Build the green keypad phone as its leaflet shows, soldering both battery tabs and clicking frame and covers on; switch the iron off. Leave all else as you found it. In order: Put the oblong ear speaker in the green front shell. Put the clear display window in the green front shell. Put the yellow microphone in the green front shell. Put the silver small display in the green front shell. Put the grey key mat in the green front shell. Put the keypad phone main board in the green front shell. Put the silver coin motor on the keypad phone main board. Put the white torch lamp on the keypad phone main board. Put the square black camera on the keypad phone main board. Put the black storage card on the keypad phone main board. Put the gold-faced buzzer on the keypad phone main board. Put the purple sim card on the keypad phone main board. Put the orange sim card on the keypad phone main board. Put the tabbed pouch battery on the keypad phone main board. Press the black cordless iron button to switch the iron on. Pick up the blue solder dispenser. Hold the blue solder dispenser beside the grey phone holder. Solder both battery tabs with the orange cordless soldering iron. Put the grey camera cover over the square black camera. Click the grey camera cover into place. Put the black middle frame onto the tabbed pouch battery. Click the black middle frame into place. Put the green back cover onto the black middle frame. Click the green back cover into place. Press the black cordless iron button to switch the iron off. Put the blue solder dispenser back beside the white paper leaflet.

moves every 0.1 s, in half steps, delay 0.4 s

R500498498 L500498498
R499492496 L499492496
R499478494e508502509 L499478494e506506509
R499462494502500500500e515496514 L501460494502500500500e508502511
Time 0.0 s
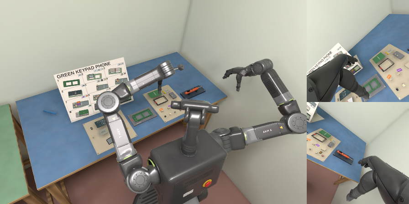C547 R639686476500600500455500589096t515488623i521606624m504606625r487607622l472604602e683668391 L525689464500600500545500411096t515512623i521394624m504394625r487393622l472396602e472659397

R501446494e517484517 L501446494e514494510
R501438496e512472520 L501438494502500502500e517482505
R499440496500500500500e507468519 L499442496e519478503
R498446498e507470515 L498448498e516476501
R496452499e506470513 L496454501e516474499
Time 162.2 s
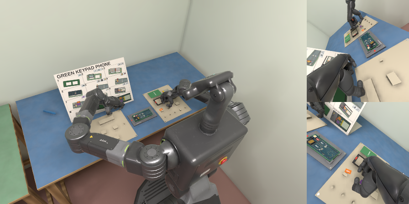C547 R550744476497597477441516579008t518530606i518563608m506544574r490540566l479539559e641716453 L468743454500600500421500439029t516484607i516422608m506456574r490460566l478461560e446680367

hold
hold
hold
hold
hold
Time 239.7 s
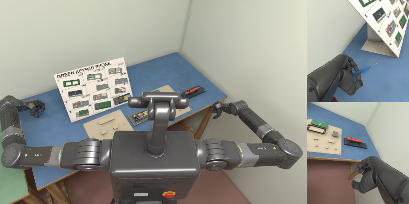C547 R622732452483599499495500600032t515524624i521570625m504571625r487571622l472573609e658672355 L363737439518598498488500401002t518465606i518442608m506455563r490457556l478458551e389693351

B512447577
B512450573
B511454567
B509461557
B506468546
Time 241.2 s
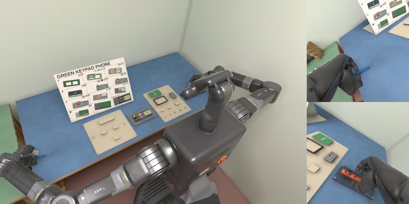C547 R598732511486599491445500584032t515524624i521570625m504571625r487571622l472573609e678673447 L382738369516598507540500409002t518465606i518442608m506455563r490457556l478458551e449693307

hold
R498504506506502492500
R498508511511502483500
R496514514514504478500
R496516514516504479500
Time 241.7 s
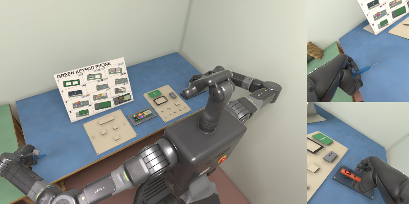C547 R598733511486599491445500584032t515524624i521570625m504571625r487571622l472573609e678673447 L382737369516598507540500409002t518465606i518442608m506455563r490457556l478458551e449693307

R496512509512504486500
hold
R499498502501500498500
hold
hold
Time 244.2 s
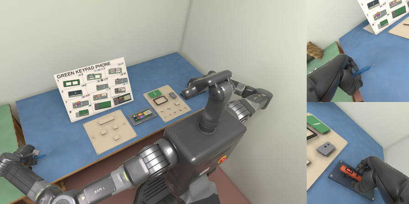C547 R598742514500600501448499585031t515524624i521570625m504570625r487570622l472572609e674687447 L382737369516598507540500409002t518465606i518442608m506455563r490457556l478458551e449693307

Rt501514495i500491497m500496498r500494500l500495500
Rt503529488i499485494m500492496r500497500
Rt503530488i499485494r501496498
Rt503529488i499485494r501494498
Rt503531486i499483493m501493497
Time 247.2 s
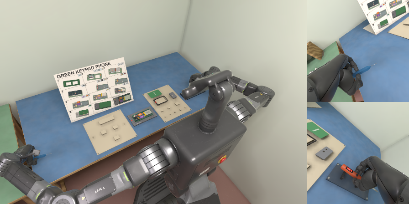C547 R598734515500600501448499585012t516533623i521560625m504560625r488559622l472558609e675683448 L382737369516598507540500409002t518465606i518442608m506455563r490457556l478458551e449693307

hold
hold
R489486488498488503500 L519498518499506502500
R475476472496474507500 L542498535498514503500
R456474450491456511500 L568498557498524506500
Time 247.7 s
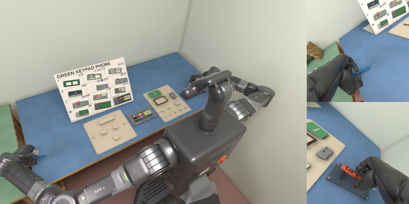C547 R598734514500600501448499585012t516533623i521560625m504560625r488559622l472558609e675682448 L382737369516598507540500409002t518466607i518442608m506455563r490457556l478458551e449693307

R443484434488446511500 L584498570498530506500
R432490422487438513500 L593498581498534506500
R427494418485434512500 L595498582498534506500
R424496416483434511500 L596498583500534507500
R421496417480432508500 L596498583500536507500
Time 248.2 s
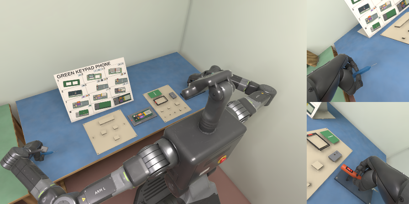C547 R592731508496600497432500573012t516533623i521560625m504560625r488559622l472558609e676680448 L390737376514599504530500405002t518466607i518442608m506455563r490457556l478458551e450693305

R419494416480432506500 L598498584500536507500
R421494417480434506500 L596498583500534507500
R421496417479436503500i499487495 L596498583503534507500
R422496415480434501500 L597498581503536507500
R420496414481434497500 L597498581503536507500
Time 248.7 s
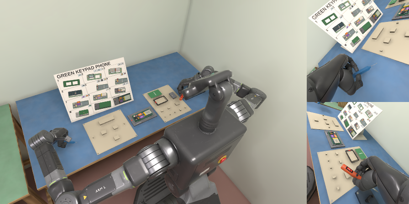C547 R574730487494598481404500528012t516533623i521560625m504560625r488559622l472558609e668691452 L413737395508600500502500400002t518466607i518442608m506455563r490457556l478458551e451698308

R422494415482434495500 L594498579503534507500
R419494413483434493500 L597498581503534507500
R419494413484434492500 L596498580503534507500
R422496415485436490500 L597496578504534508500
R425496417485440490500e362494510 L595496577504534508500
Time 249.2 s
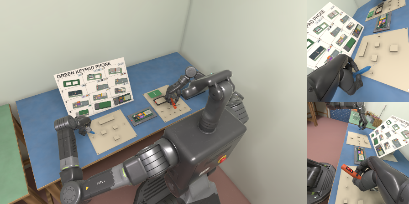C547 R556729467509593465403500474012t516533623i520560625m504560625r488559622l472558609e645705461 L436737415502600499473500404002t518466607i518442608m506455563r490457556l478458551e450705320

R434500425489450491500e385476511 L599496579506536506500
R449504440493462493500e414466510 L599498579506534506500
R467512459496480495500e450480503 L599498579506534506500
R483518475 L600496578506534506500
R493516488 L599496579507536504500t500494497
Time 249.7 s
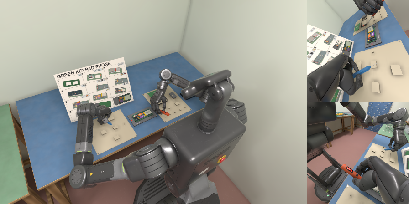C547 R537728447535587465430499429012t516533623i520560625m504560625r488559622l472558609e611709466 L458737434496600502447500415002t518466607i518442608m506455563r490457556l478458551e453711339

L597496578507534504500
L595498577507534504500
L594498576507534504500
L585502568507530504500
L574506558508526503500
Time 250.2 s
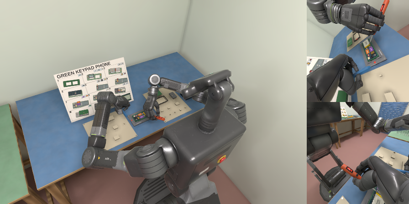C547 R531731439542585468439500420012t516533623i520560625m504560625r488559622l472558609e598705467 L481737454493599508425500434002t518465607i518442608m506455563r490457556l478458551e459713361

L555516541506516502500
L532522524
Rt499521492i500487495m500496499 L514518512502502501500
hold
hold
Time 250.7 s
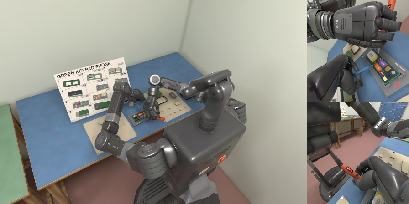C547 R531732440542585467439500421012t516533623i520560625m504560625r488559622l472558609e598705467 L500738469492599514412500453002t518465607i518442608m506455563r490457556l478458551e470711381

hold
hold
Rt500520493i500488496r500496498
R501496496 L501496496
L499496494
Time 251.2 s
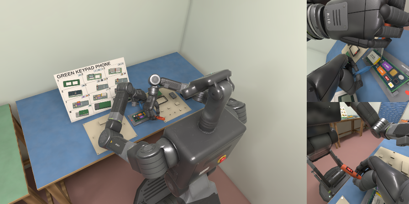C547 R531731440542585467439499421012t515533623i521560625m504560625r488559622l472558609e598705467 L504742473492599515410500456002t518465607i518442608m506455563r490457556l478458551e473712384

hold
Rt500519494i499489496r500497499
hold
Rt500518494m500497499
Rt500517494i499490496
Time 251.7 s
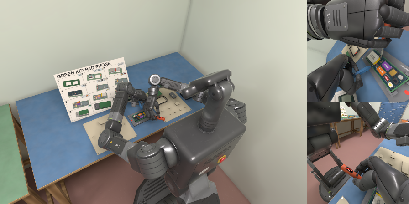C547 R531731439542585467439500421012t515533624i522560625m504560625r487559621l472558609e598705467 L504741473492598516410500456002t518465607i518442608m506455563r490457556l478458551e473712384

Rt500516494
hold
Rt500518493i499489496
Rt501520492i499488495m500496498r501496498
Rt501522492i499487495m500495498
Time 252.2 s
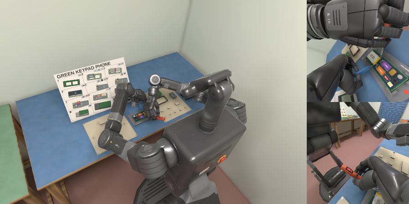C547 R531731439542585467439499421012t515533624i521560625m504560625r487559622l472558609e598705467 L504741472492599515410500456002t518465607i518442608m506455563r490457556l478458551e473712384

Rt501524491i499485495m500494498l500499500
Rt501525490i499484494m501493498l500498500
Ri500484494r500497499
Rt501523492m500494498
Rt500521492i500486495m500495498r500498499
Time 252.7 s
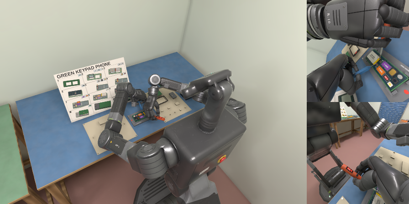C547 R531731439542585467439499421012t515533624i521560625m504560625r487559621l472558609e598705467 L504741473492599515410500456002t518465607i518442608m506455563r490457556l478458551e473712384

Rt500520493i499487495
Rt500518494i499489496m500496498
Rt500516495
Ri499490497m500496499
Rt500516495r501498499
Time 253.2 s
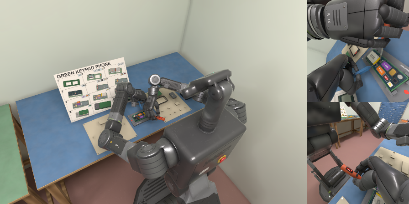C547 R531731439542585467439499421012t515533624i522559625m504559625r487559621l472556609e598705467 L504741473492599515410500456002t518465607i518442608m506455563r490457556l478458551e473712384

hold
hold
Rt500515495r500499500
Rt500514496i500491497m501497499
hold
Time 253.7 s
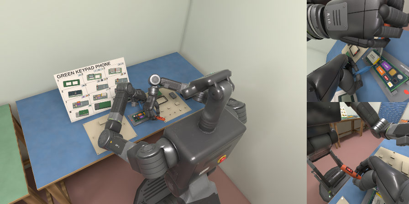C547 R531731439542585467439499421012t515532624i521560626m504560625r488559621l472556609e598705467 L504741473492599515410500456002t518465607i518442608m506455563r490457556l478458551e473712384

hold
hold
Rt500513496i499492497
hold
hold
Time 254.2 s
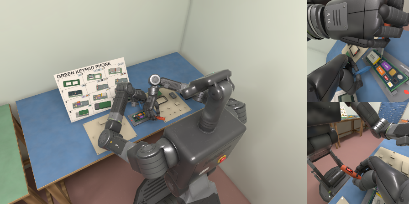C547 R531731439542585467439499421013t515532624i521560626m505560626r488560621l472556609e598705467 L504741473492599515410500456002t518465607i518442608m506455563r490457556l478458551e473712384

hold
hold
Rt500514495i500491497m500496498
hold
hold
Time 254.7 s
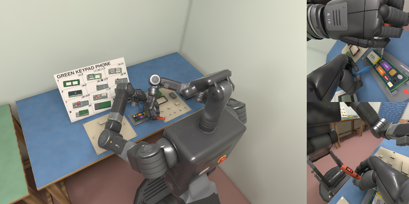C547 R531731439542585467439499421013t515532624i521560625m505560626r488560621l472556609e598705467 L504741473492599515410500456002t518465607i518442608m506455563r490457556l478458551e473712384

R497506501504498501500t501517495i500490497 L505498489498502499500
R496514502509498501500t501519494i499489496m500495498r500498499 L507498483497504501500
L507498483497504501500
R498504499
Rt501517494 L502498497
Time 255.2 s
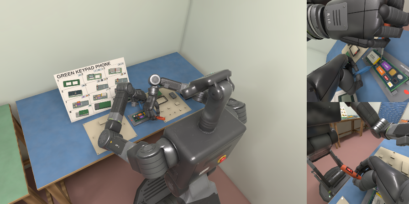C547 R531731439542585467439499421013t515532624i521559625m504560625r488560621l472556609e598705467 L504741473492599515410500456002t518465607i518442608m506455563r490457556l478458551e473712384

hold
Lt499494496i501506497
hold
hold
hold
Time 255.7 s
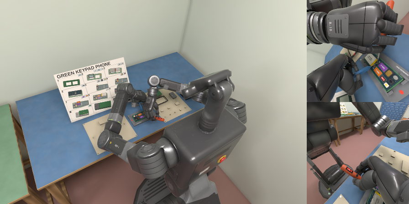C547 R530734440542586471440502420012t515532624i521560626m504560625r487559621l472556609e598705467 L505741470493599514409499458002t518465607i518442608m506455563r490457556l478458551e472712383

hold
R502492497
R505486496
R505486496
hold
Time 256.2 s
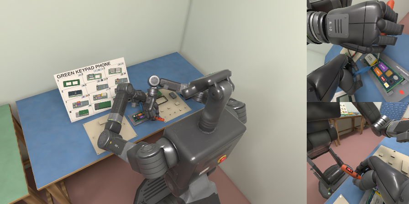C547 R530734440542586471440502420012t515532624i520560626m504560625r487559621l472556609e598705467 L505741470493599514409499458002t517465606i518442608m506455563r490457556l478458551e472712383

hold
hold
R498506499497500501500t501516495r500499500 L501498498499498497500
R496510499 L501498498499496497500
R496510499 L501500498499496497500
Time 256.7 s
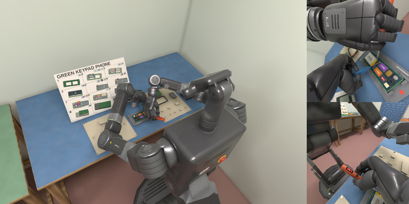C547 R531732439542586471440502420012t515532624i520560626m504560625r487559621l472556609e598705467 L505741470493599514409499458002t517465606i518442608m506455563r490457556l478458551e472712383

hold
L499498497500498500500
Ri500490497
hold
hold
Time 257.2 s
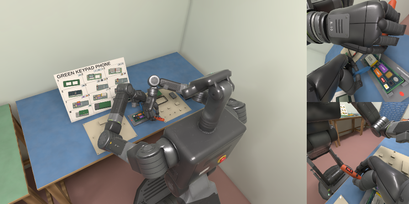C547 R530733440541586470440501420012t515532624i521559625m504560625r487560621l472556609e598706467 L505742470494599514410500456002t517465606i518442608m506455563r490457556l478458551e472713383

Rt500515495
hold
Rt500514496i499491497m500496498
hold
Rr500499500
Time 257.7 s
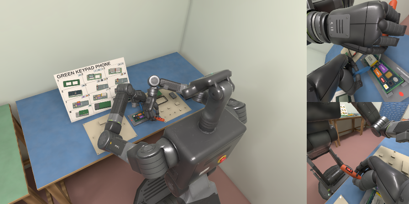C547 R530734440541586470440501420012t515532624i521560626m504560625r487560621l472556609e598706467 L505742470494599513410500456002t517465606i518442608m506455563r490457556l478458551e472713383

hold
hold
Lt501494497
hold
hold
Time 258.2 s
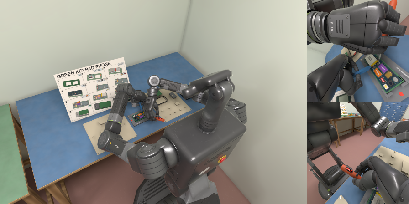C547 R530734440541586470440501420013t515532624i521560626m504560625r487560622l472556609e598706467 L505742470494599513410500456002t517465606i518442608m506455563r490457556l478458551e472713383

hold
L503504499
L505510503
L505512503
L505510503
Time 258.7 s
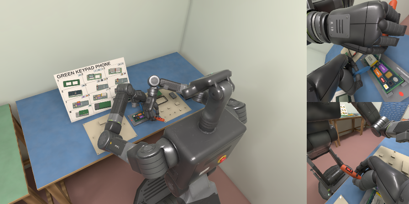C547 R530734440541586470440501420013t515532624i521560626m504560625r487560622l472556609e598706467 L505742470494599513410500456002t517465606i518442608m506455563r490457556l478458551e472713383

hold
hold
hold
hold
hold
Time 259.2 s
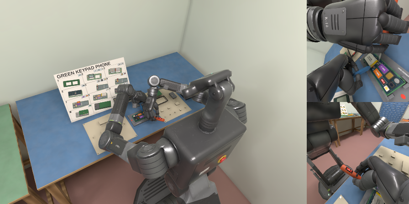C547 R530734440541586470440501420013t515532624i521560626m504560625r487560622l472556609e598706467 L506744471494599513410500456002t517465606i518442608m506455563r490457556l478458551e473713383

L497496501
L492488504
L488480511
L486480522
R500496500 L487488527
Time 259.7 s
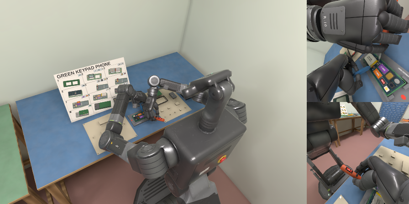C547 R530734440541586470440501420013t515532624i521560626m504560625r487560622l472556609e598706467 L506744471494599513410500456002t517465606i518442608m506455563r490457556l478458551e473713383

R503488499 L491494521
R502480501498500499500
R495482511 L498496499
R488490518499500497500
R489496517499500497500
